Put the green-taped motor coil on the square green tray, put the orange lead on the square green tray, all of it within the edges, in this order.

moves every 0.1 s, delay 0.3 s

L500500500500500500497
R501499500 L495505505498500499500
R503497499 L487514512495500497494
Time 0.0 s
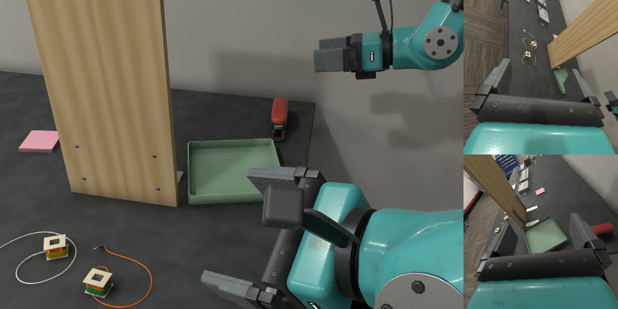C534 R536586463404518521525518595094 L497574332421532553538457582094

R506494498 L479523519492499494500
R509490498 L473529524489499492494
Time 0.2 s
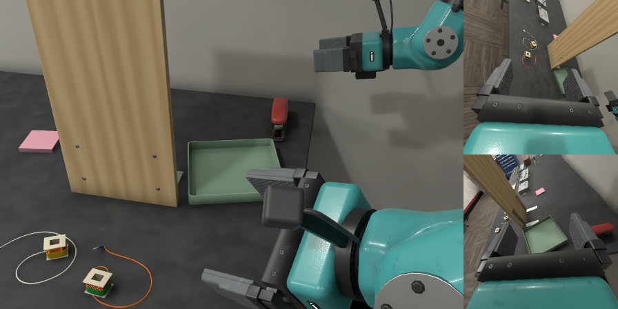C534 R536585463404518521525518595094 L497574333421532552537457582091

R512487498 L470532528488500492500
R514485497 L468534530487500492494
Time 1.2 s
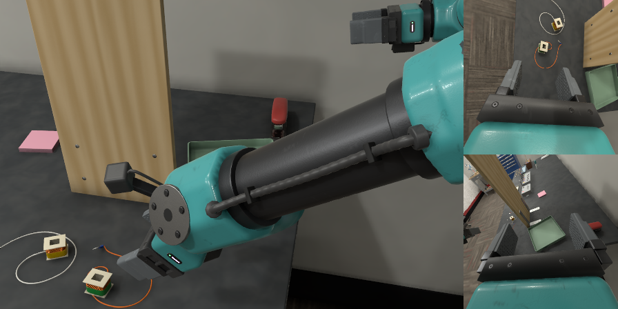C534 R551570460404518522525518595094 L467607360434569530528485595062

R510489498 L475525522493499495500
R506493499 L481519517494499496500
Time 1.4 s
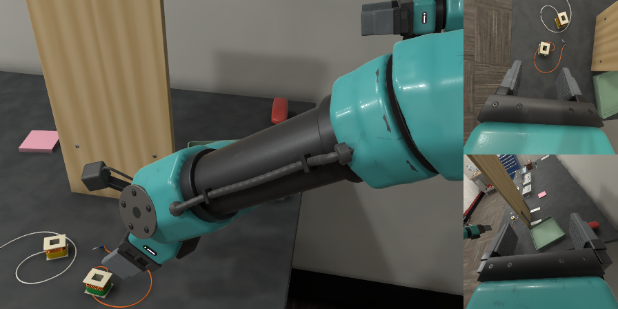C534 R554567459404518522525518595094 L460614366439576524527492596062

R503496499 L489510510
L495504504
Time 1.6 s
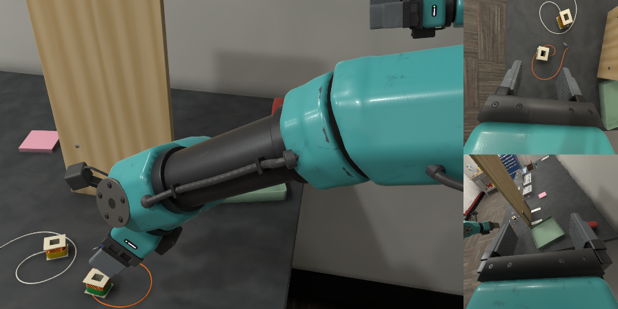C534 R556565459404518522525518595094 L455619371442579520526496596062

L499500500
hold
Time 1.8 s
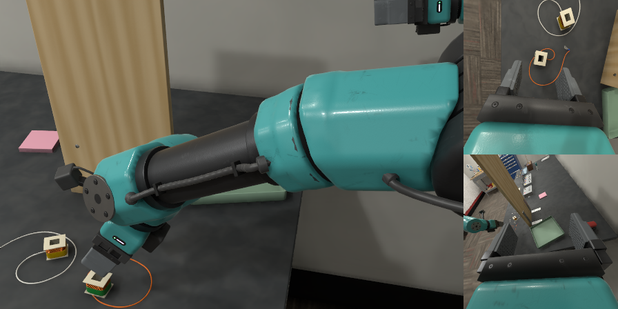C534 R558563459404518522525518595094 L450624375445582515526500597062

hold
L496507501
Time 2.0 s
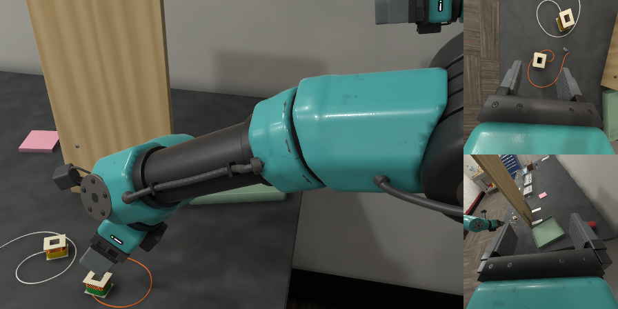C534 R558562458404518522525518595094 L450625376445582515525500597062

L489516503
L485525505
L483527505
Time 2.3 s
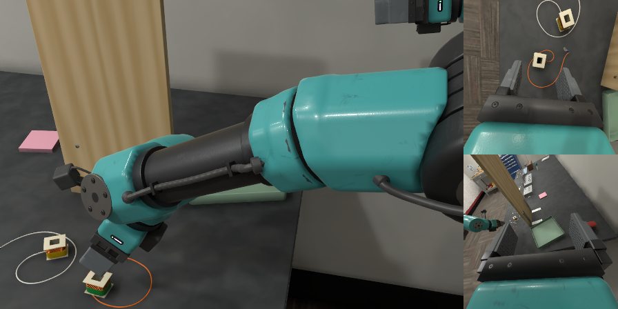C534 R558562459404518522525518595094 L450625376444582515525500597062

L485527505499500500500
L490523503
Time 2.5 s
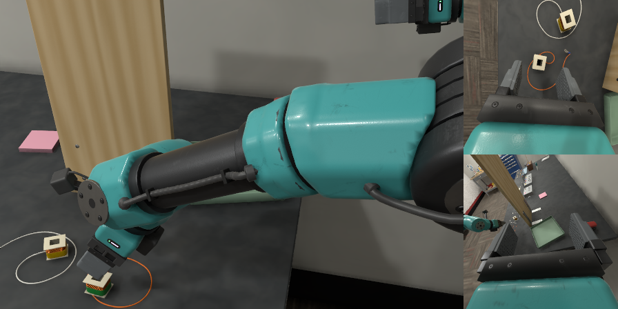C534 R558562459404518522525518595094 L448628376444582515526500597062

L493519502500500500500
L495517501
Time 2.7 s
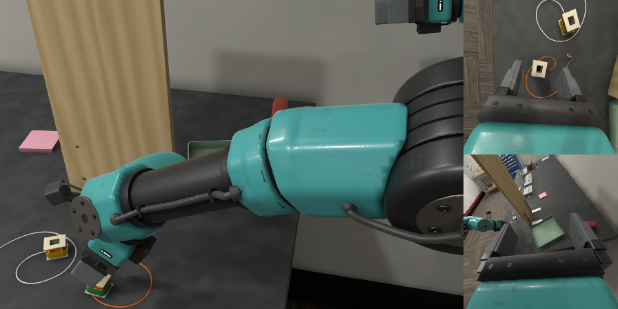C534 R558562459404518522525518595094 L445632377445582515525500597062

L497512501
hold
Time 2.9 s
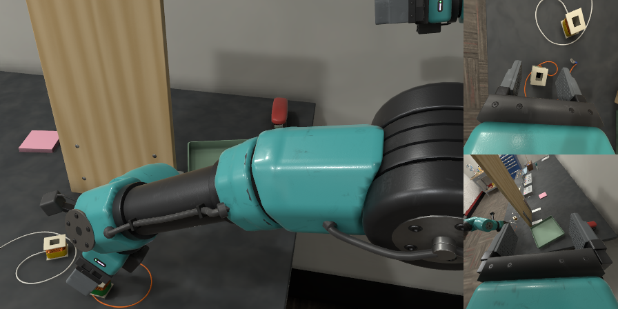C534 R558562459404518522525518595094 L442638378445582514526500597062

hold
L500500500500500500460
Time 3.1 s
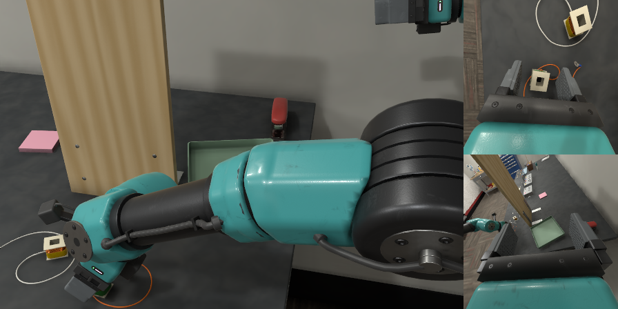C534 R558562458404518522525518595094 L440643378445582514525500597062

L500500500500500500460
L500500500500500500460
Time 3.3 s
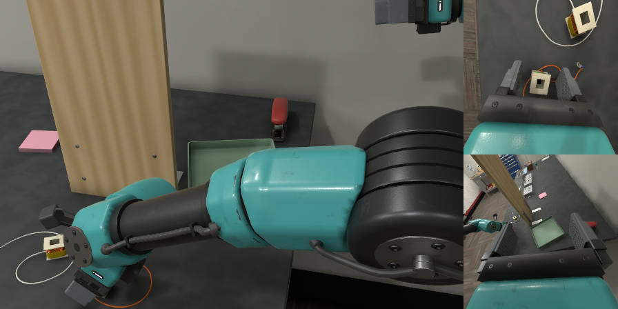C534 R558562459404518522525518595094 L440644378445582514526500597062

L500500500500500500460
L500500500500500500460
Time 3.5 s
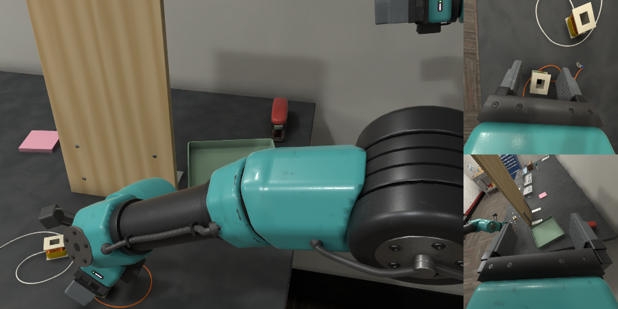C534 R558562459404518522525518595094 L440644378445582514525500597058

hold
hold
